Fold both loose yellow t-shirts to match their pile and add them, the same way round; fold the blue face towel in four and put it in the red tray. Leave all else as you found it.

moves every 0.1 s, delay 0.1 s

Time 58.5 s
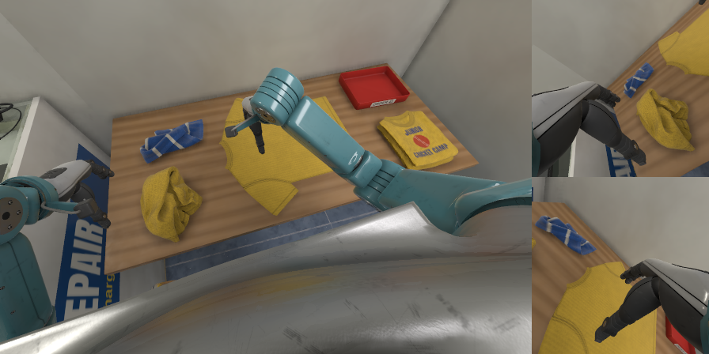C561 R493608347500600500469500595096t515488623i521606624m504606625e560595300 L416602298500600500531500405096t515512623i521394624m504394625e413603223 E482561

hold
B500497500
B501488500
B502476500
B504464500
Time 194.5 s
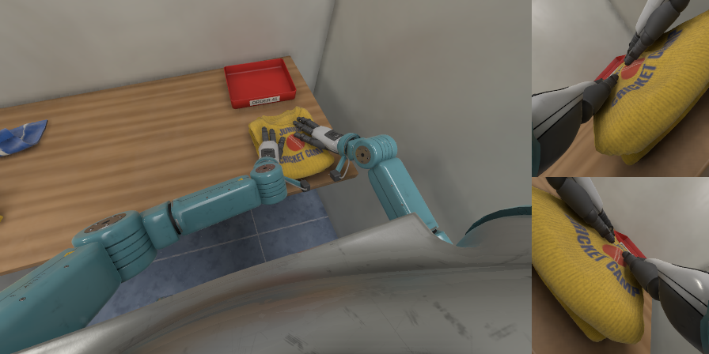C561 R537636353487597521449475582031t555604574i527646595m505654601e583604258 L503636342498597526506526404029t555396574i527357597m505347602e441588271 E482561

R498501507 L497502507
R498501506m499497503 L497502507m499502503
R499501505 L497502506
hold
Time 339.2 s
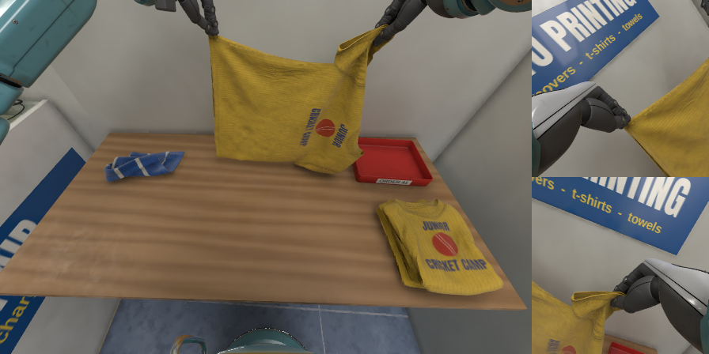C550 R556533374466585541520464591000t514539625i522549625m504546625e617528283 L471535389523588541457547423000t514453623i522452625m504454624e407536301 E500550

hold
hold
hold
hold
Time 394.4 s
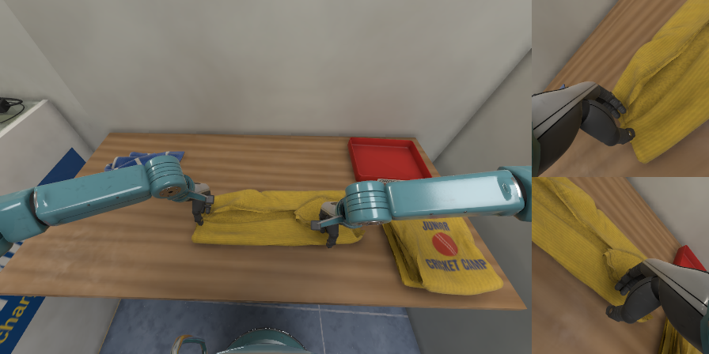C550 R541631313500595469500531595033t515523624i521571625m504571625e609551290 L455634330498595469493469405033t516477624i521429625m504429625e392567283 E500550

R500492489 L500493490
R500489492 L500490492
R500487493 L500488493
R500486494 L500488495
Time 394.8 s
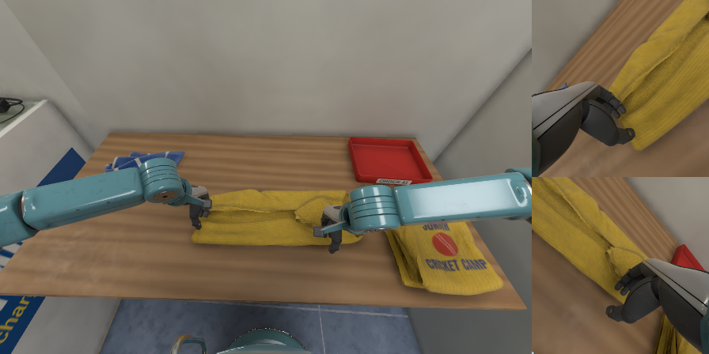C550 R541627309500595469500531595033t515523624i521571625m504571625e610550289 L455630326498595469493469405033t516477624i521429625m504429625e390565282 E500550

R500486496 L500488496
R500491498 L500492497
hold
hold
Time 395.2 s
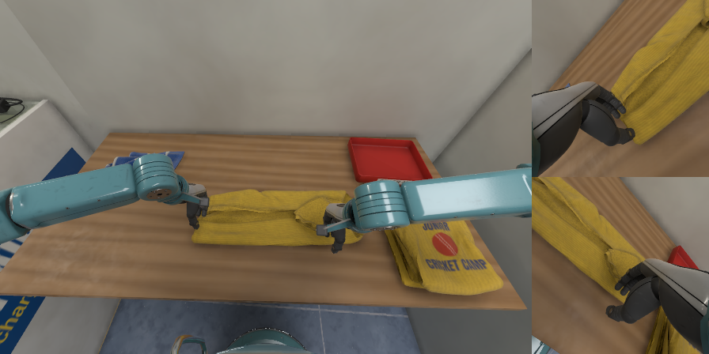C550 R541623307500595469500531595033t515523624i521571625m504571625e611548288 L455627325498595469493469405033t516477624i521429625m504429625e389564282 E500550

hold
R495498509501496501500t500498500i500501500m500502500 L501499500501504500500t499502500i500498500m500499500
R490496518502491501500e493493508 L501498499502507499500e497495500
R487496523502488501500m500501500e491492510 L500498498502509499500
R486496524502487501500i500501500e491494509 L500498497502511499500t500501500
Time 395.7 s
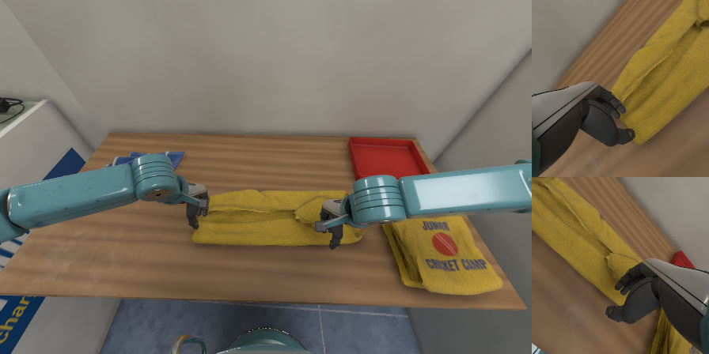C550 R539622312502596471492529595036t515521624i521572625m504573625e608546291 L455626325496596471486471405036t515478624i521428625m504428625e388563282 E500550

R484496525503485502500e489495509 L502497497502512499500
R483496526503484502500 L502497497502513499500
R481497526503484501500 L501498498503513498500
R479497526504484501500 L501499497503514498500
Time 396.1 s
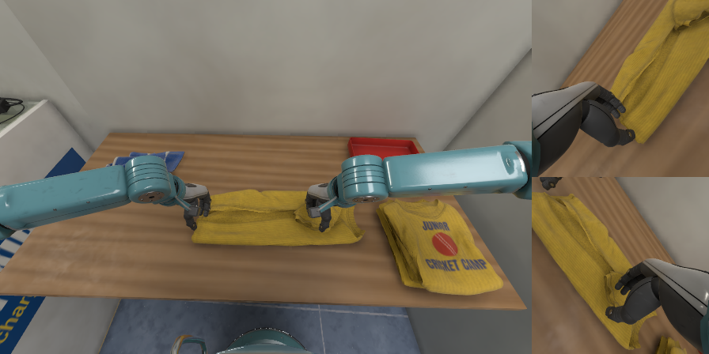C550 R533621322505597474473526593036t515521624i521573625m504572625e605545294 L455625324493596475472474408036t515479624i521427625m504428625e387562281 E500550

R477498525504483502500 L501499497503514498500
R476498525504482502500 L502498497503515499500
R474498523504481502500 L502499497503515499500
R473499520504481502500 L501499497503515498500
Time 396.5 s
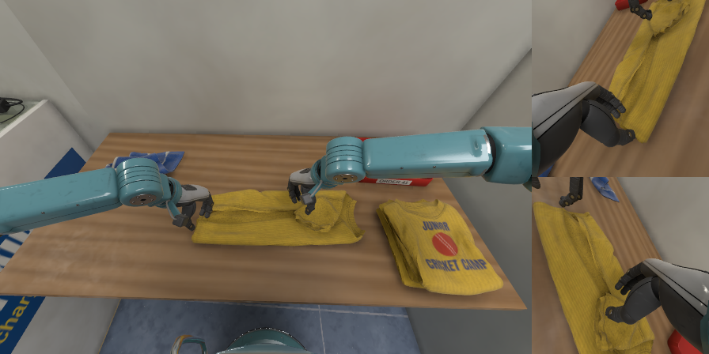C550 R522620334510598482447520583036t515521624i521573625m504572625e595544300 L456625323490598482450479416036t515479624i521427625m504428625e384560278 E500550

R472499517504481502500e478498511 L501500496503516498500
R471500514504481502500 L502500496503516498500
R470500511503482503500 L502500497503516498500
R469501509502484503500 L502500498502516497500
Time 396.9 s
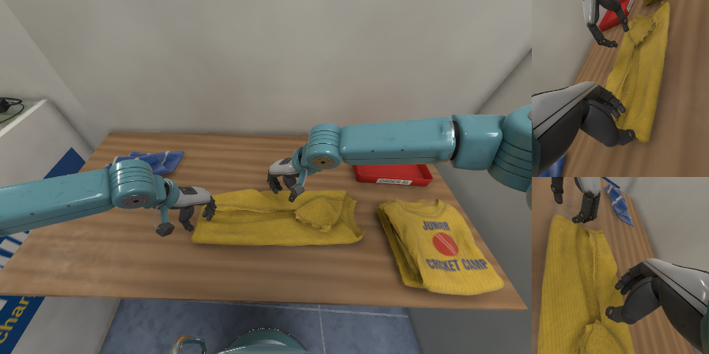C550 R510619341511599490426515566036t515521624i521573625m504572625e585544304 L457624322489599488431484429036t515479624i521427625m504428625e382559276 E500550

R468503508502485503500 L502501498502516497500
R467504507502485503500 L501502498502516496500
R466506506502486503500 L501503497501516496500
R466506506502486503500 L502503497501516497500
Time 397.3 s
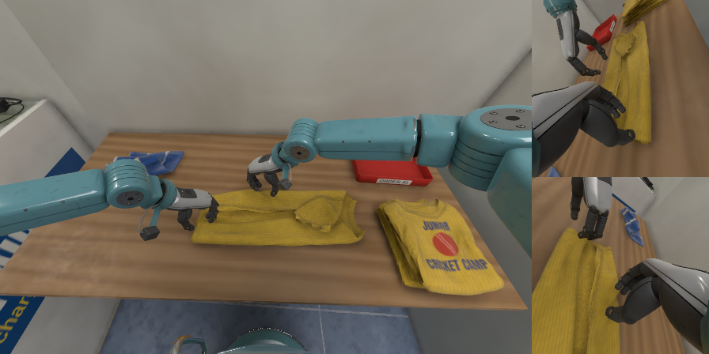C550 R496620345508600494413510548036t515521624i521573625m504572625e573548307 L458625321492599494416490447036t515479624i521427625m504428625e381558275 E500550

R466508505501487503500 L502504498502515497500e501496503
R466509505501487503500 L503504498502514497500e501496503
R466509504502488503500 L502504498501514497500e502500502
R467509503502488503500 L502504498501514497500
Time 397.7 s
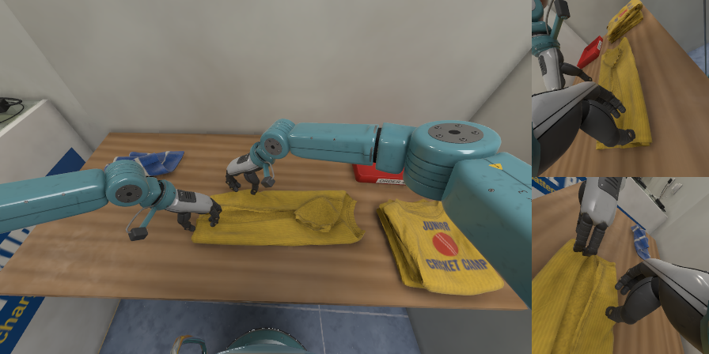C550 R483624347505600497406506532036t515521624i521573625m504572625e563554307 L458626320495600497407494464036t515479624i521427625m504428625e381557276 E500550

R468509503502489503500 L502505498501513497500
R470509502501490502500 L502505499501512498500
R473508502501491502500 L502504499501511498500
R476507501502492502500 L502504499501509498500
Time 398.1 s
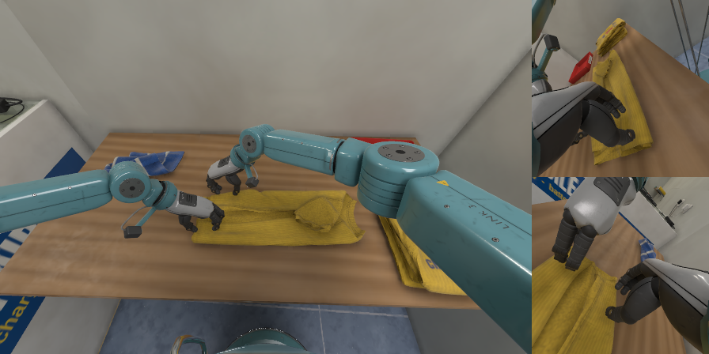C550 R468628348501600499401501515036t515521624i521573625m504572625e541561302 L460629319498600499401498485036t515479624i521427625m504428625e383559277 E500550

R486505500502495501500 L501502499501505499500
R495502500501498500500
hold
hold
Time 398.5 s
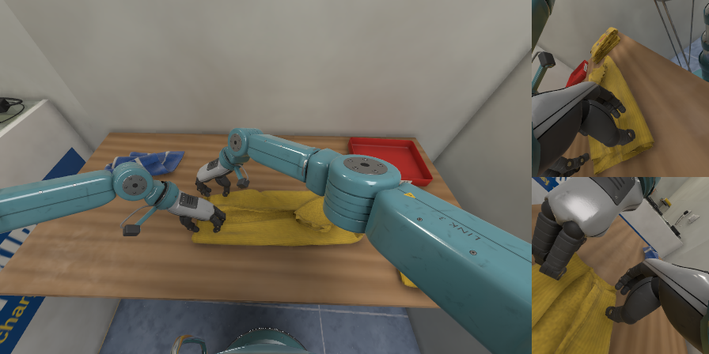C550 R463629348500600500400500509036t515521624i521573625m504572625e534562299 L460629319500600500400500492036t515479624i521427625m504428625e383559277 E500550

R501504500 L500504500
R501508499 L500508499
R501511498 L500512499
R501512498 L500513499
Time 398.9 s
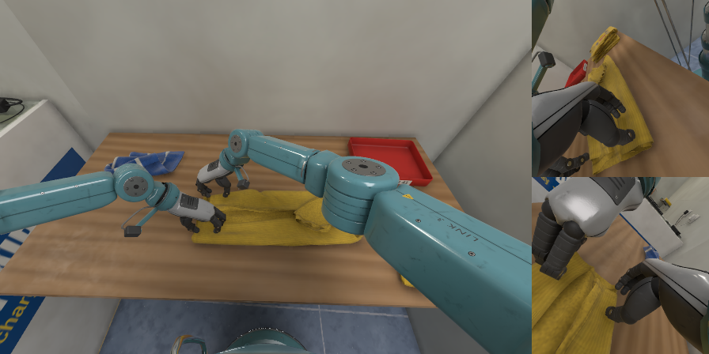C550 R463631348500600500400500509036t515521624i521573625m504572625e533563299 L460632319500600500400500492036t515479624i521427625m504428625e383561277 E500550

R501513498 L501512499
R501512498 L501512499
R501511498 L500511500
R501509499 L500509500
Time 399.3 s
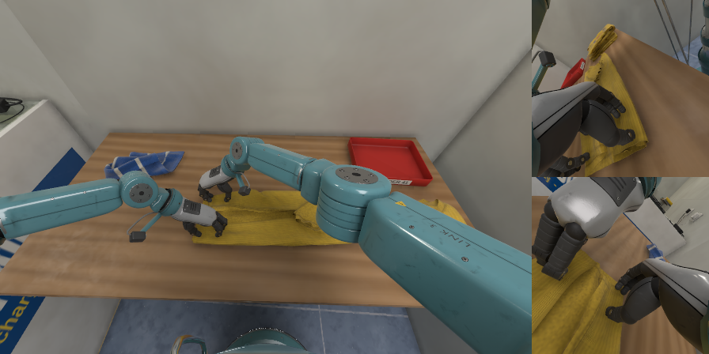C550 R463637347500600500400500509036t515521624i521573625m504572625e531565297 L460637319500600500400500491036t515479624i521427625m504428625e385563277 E500550

R500506500 L500505500
Lm500499500
hold
hold
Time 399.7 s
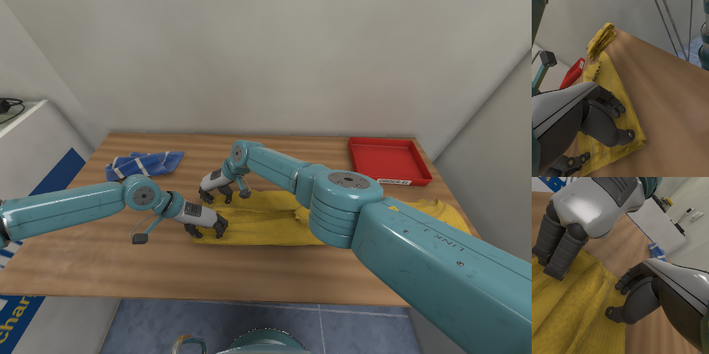C550 R463638347500600500400500509037t515520624i521573625m504572625e528565296 L460638319500600501400500491036t515479624i521428625m504428625e385564278 E500550

R502503499t500504500i500496500m500496500 L501503500t500495500i500505500m500504500
R503503499 L502503500
R504503500i500496500m500496500 L503503500i500505500m500504500
R504503500t501504500i500496500m500496500 L502503500t500496500i500505500m500504500
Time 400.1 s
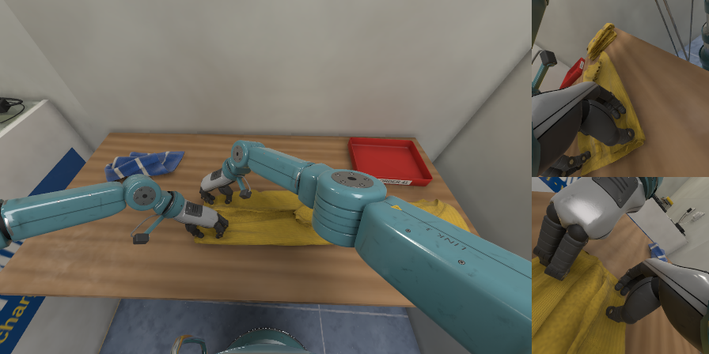C550 R464638347500600500400500509031t515523624i521569625m504569625e531566297 L461638319500600501400500491029t515476624i521432625m504432625e385564278 E500550

R504503500i500496500m500496500 L502503500t500496500i500504500m500504500
R505503500t500503500i500496500m500496500 L502503500t500496500i500505500m500504500
R504503499t500503500i500496500m500496500 L502503500t500496500i500505500m500504500
R504503499i500496500m500496500 L502503500t500495500i500505500m500504501
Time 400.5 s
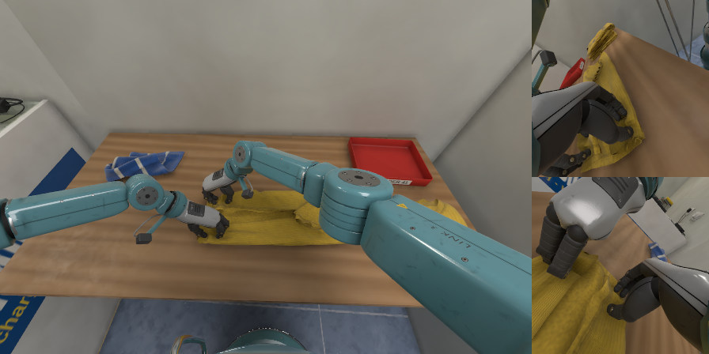C550 R465638347500600500400500509022t515527624i521565625m504564625e534566298 L463638319500600501400500491021t515473624i521437625m504437625e386564279 E500550

R505502500t500502501i500495500m500496500 L502503500t500495500i500505500m500504501
R505503500t500502501i500495500m500496500 L502503500t500495500i500505500m500504500
R505503500t500502501i500495500m500496500 L502503500t501494500i500505500m500505500
R505503499t500503500i500495500m500495500 L502503500t501494500i500505500m500505500
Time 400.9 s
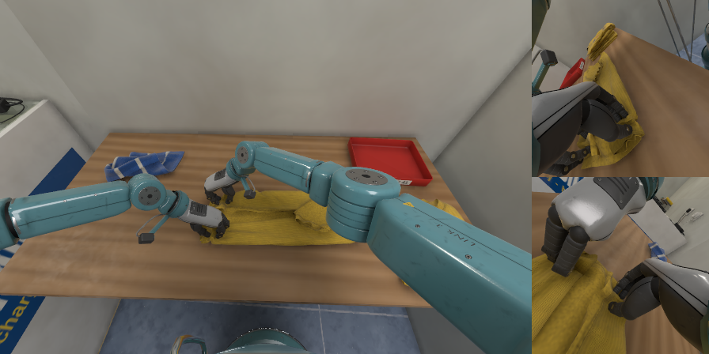C550 R466638347500600500400500509013t515532624i521560626m504560625e537567299 L464638319500600501400500491011t514468625i521442626m504442625e387565279 E500550

R505503500t500503500i500494500m500495500 L502503500t501494500i500506500m500505500
R505503500t501503501i500494500m500495500 L502503500t500493500i500506500m500505500
Rt501503501i500493500m500495500 Lt500497499i500507499m500506500
Rt500504500i500492498m500494499 Li500506498m500506499
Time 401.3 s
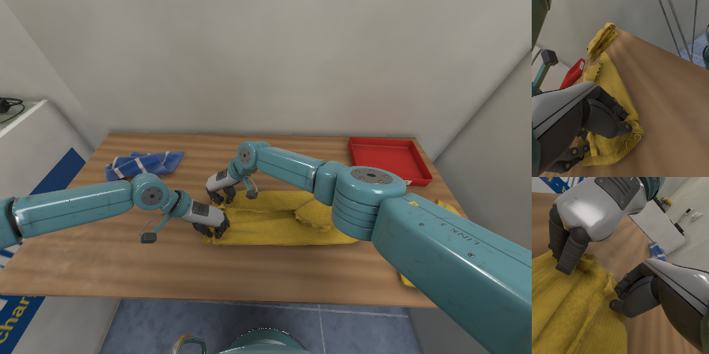C550 R468638347499600500400499509005t515535624i521555627m504555626e539567299 L465638319500600501400500491005t514467626i521448626m504447626e387565280 E500550

Rt500506500i500492498m500494499 Lt501492498i500503499m500502499
Rt500507500i499496499m500493500 Lt502477494i499510496m501504497
Rt501503499m500496499 Lt504465487i498518492m501508495
Rt502518494i498486495m501493496 Lt506457479i497525487m501512493
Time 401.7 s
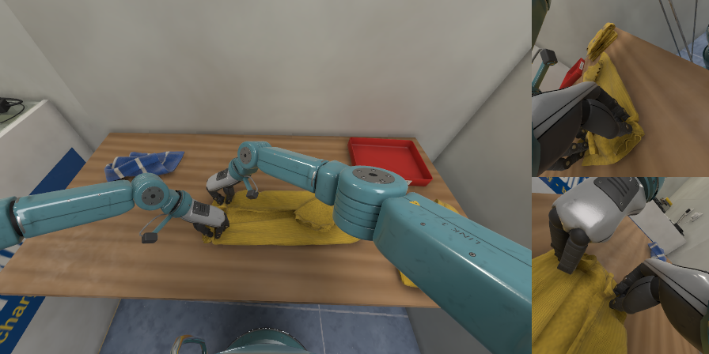C550 R468638347499600500400499509001t515536626i522553627m504552627e539567299 L465638319500600501400500491002t514466626i521450626m504448626e387565280 E500550

Rt504531486i497477489m501488493
Rt505541479i497471485m501485492 Lm501513493
R502503500 L500503500t506458479
R503496500i496473486 L501496500
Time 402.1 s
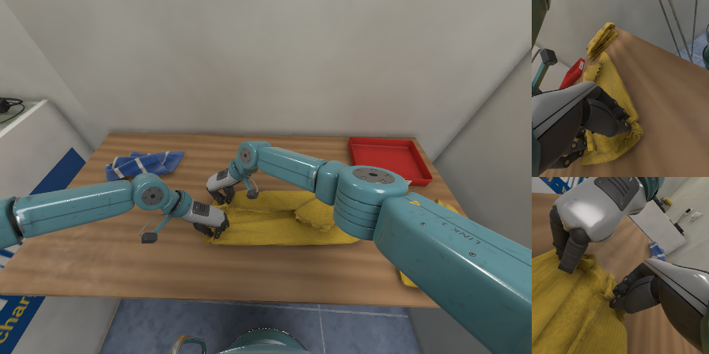C550 R468638347500600500400500509000t515537625i522551626m504550626e540567299 L465638319500600501400500491001t514465626i521450626m504449625e387565280 E500550

R504488500 L503487499
R505480501 L505479500e497489503
R505475500 L506475500e497487504
R507473500 L508474499500500499500e498488504
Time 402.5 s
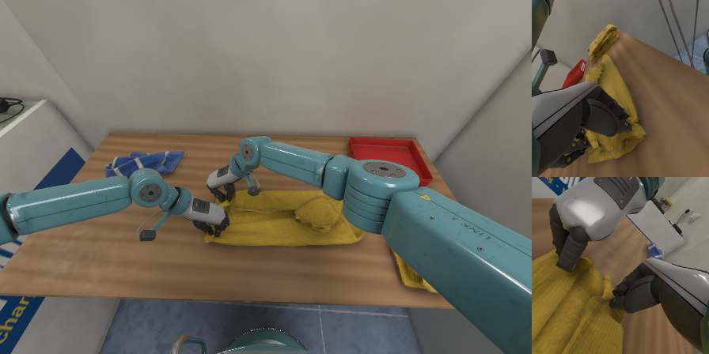C550 R469633346500600500400500509000t515537625i522551626m506550626e544565301 L466633319500600500400500491001t514465626i521450626m505449625e387562280 E500550

R509473500 L510473499500500498500
R511473500 L512473500500500497500
R514474500 L513473500500500496500
R516475500 L515475500500501496500
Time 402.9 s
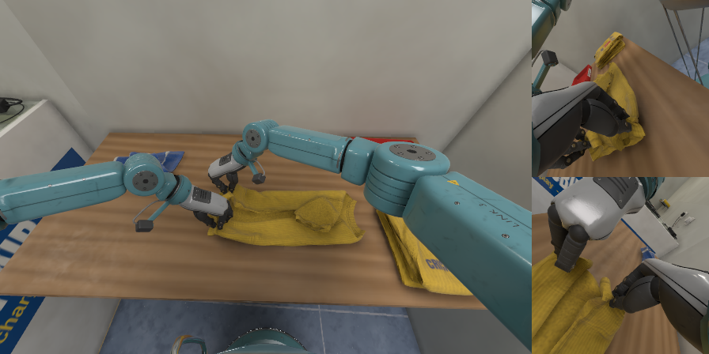C550 R473620346500600501400500509000t515538625i522551626m506550626e555558306 L471620319503600501400503491000t514465626i521450626m505449625e386557282 E500550

R516477500e521485505 L516478500500501497500
R516481500 L515481500500500497500i497526486
R515484500 L513484500500500497500
R509490500 L508490500
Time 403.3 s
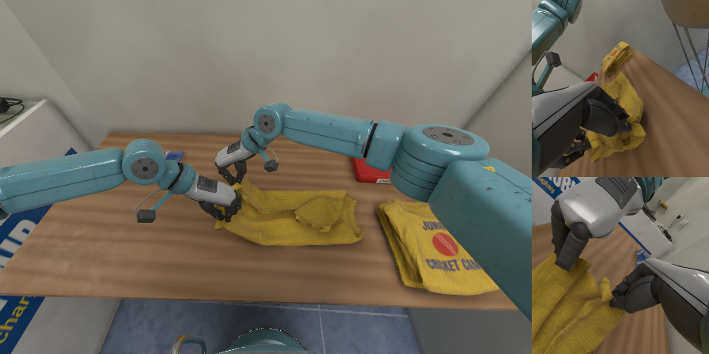C550 R480611346500600501400500509000t515538625i522551626m506550626e564553307 L477611319508600501401508492000t514465626i521450626m505448626e388556285 E500550

L504496500
hold
hold
R500500500
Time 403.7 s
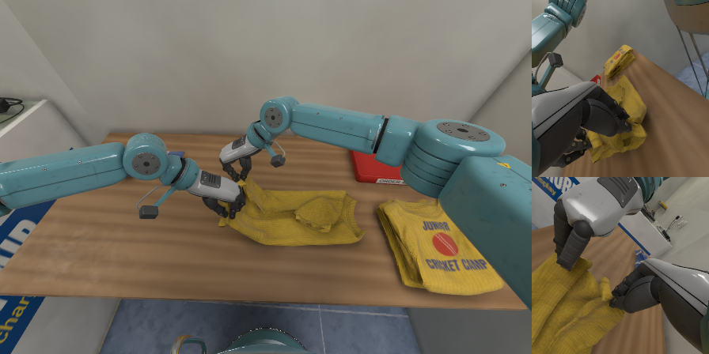C550 R482609346500600500400500509000t515538625i522551626m506550626e564552307 L479609319509600501401509492000t515465626i521450626m505448626e388556285 E500550

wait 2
R501499500 L501500500
R507496500 L506496500500500499500
R513492500 L513492500
R518489501 L518489500500500499500
R520489501 L519489500500500498500
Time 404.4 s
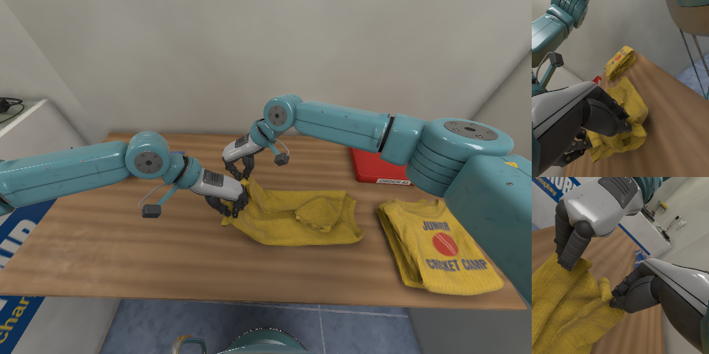C550 R485607346500600500400500509000t515538625i522551626m506550626e569551307 L483607319510600501401510492000t515465626i521450626m505448626e391555288 E500550

R521490500 L520489501
R521490500 L521490501500500498500
R523490501 L523491501500500497500e514497512
R524492501 L524492501501500497500
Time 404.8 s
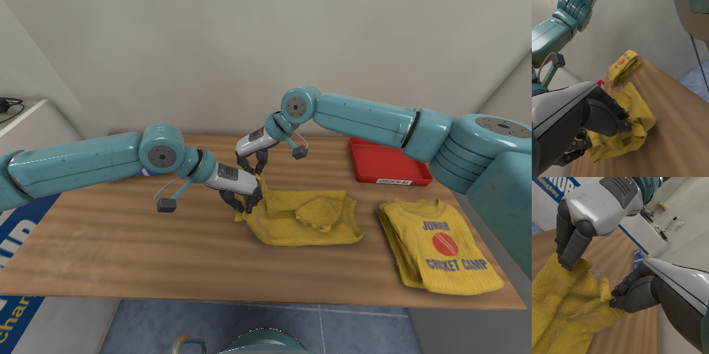C550 R494603347500600500400500509000t515538625i522551626m506550626e578549306 L492603319512599501401512492000t514465626i521450626m505448626e396555292 E500550

R525493500e520493496 L525493500501500498500
R526494500 L525494500500500498500
R527496501 L526496501500500497500
R528499501 L527498501
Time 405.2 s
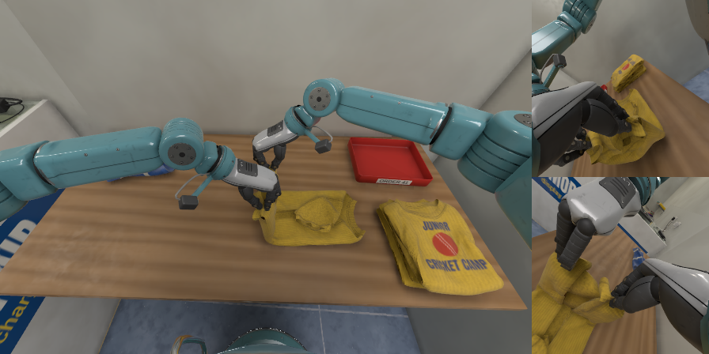C550 R505600347500600501400500509000t515538625i522551626m506550626e587547304 L502600319516599501402516492000t514465626i521450626m505448626e404555297 E500550

R528501501 L528501501500500498500
R529503501 L529503501501500498500
R530505501 L530506501501499498500
R531508501 L530508501500499498500
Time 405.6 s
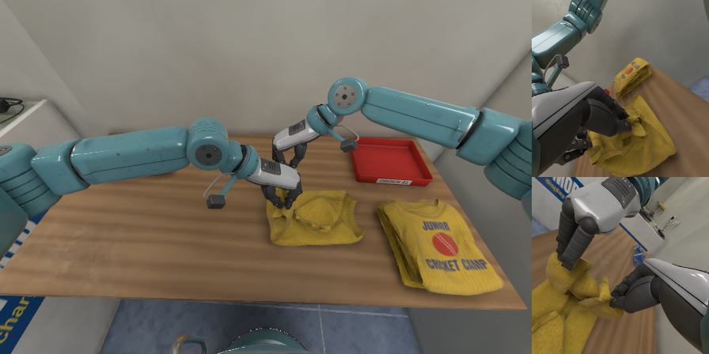C550 R517600347500600500400500509000t515538625i522551626m506550626e595549299 L515600320518598502402519492000t514464626i521450626m505448626e414558301 E500550

R530510501 L530510501500500498500
R530511501e515502491 L530511501
R529513501e514502491 L529512501501500498500
R528514502 L527513501
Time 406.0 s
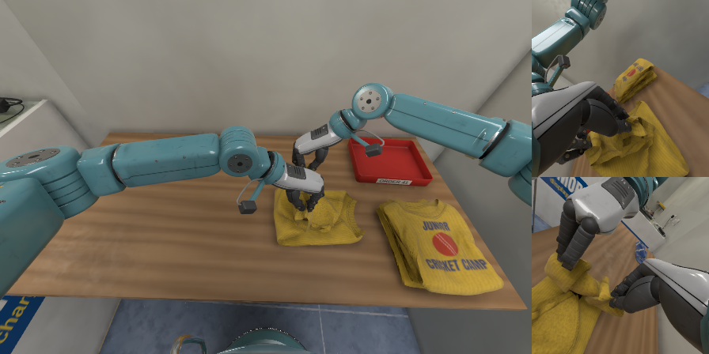C550 R530605348500600500400500509000t515538625i522551626m506550626e602550295 L528605320520598502402520492000t514464626i521450626m505448626e425562303 E500550

R526515501 L525514501500500498500
R524514501 L523515501500500498500
R523516501 L522517500500500498500e521508499
R521518501 L521518501501500498500
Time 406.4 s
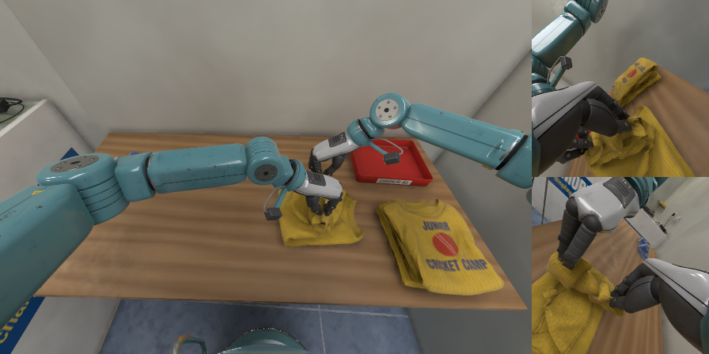C550 R540610348500600500400500509000t515538625i522551626m506550626e605552292 L537610321523597502403523492000t514464626i521450626m505448626e433565303 E500550

R520520500 L520519501501500498500
R518520501 L517521501
R515520501 L515520501500500499500
R512520500 L512520500500500498500
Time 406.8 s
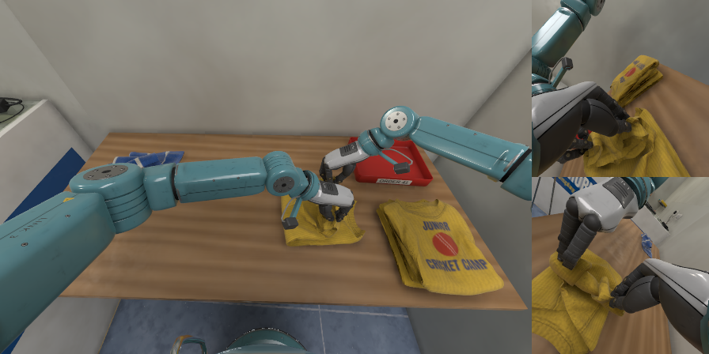C550 R549619349500600500400500509000t515537625i522551626m506550626e607557289 L546619321525597502403525492000t514464626i521450626m505448626e443570301 E500550

R509520500 L510519500
R508519500 L507519500
R506518500 L506518500
R505517500e497503501 L504517500
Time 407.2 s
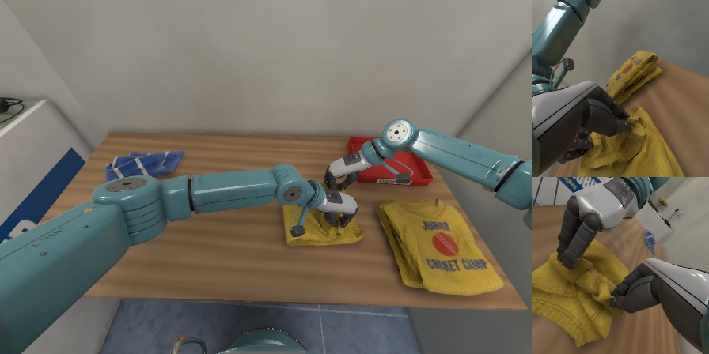C550 R553627348500600500400500509000t515537625i522551626m506550626e607561288 L550627321526597502404526492000t514464626i521450626m505448626e448574298 E500550

R502510500e497501502 L503510500
hold
L500501500
hold
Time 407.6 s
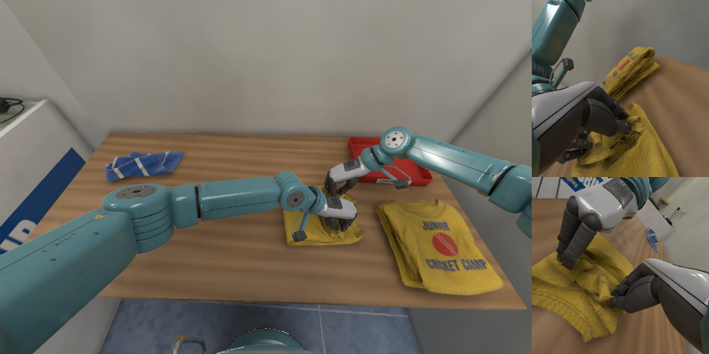C550 R554631349500600500400500509000t515537625i522551626m506550626e606561288 L551631321526596502404526492000t514464626i521450626m505448626e449576297 E500550

hold
hold
R498501497 L497500497
R496502495 L495501495
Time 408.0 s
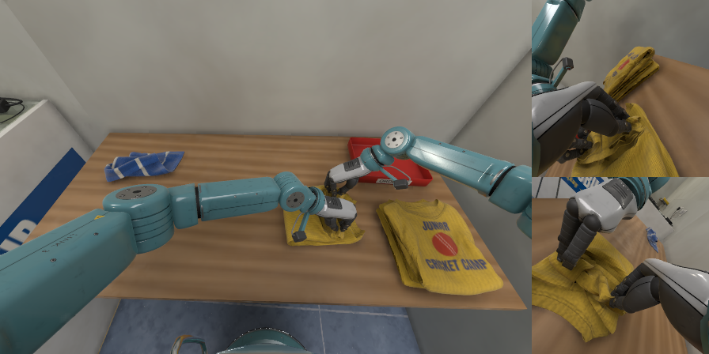C550 R554631348500600500400500509000t515537625i522551626m506550626e606561288 L551631320526596502404526492000t514464626i521450626m505448626e449576297 E500550

R496502496 L496501496
L499501498
hold
hold
R501500499t505539480 L501500500
